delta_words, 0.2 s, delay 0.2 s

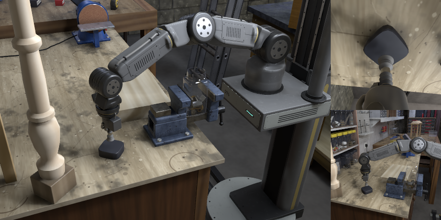R -160 672 907, 0 100 0, 70 -1 71, 40. Camera 722, 1 53 85, 100 -2 0

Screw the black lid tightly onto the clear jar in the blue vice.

R down 28 near 1 tipaway 0 close 40
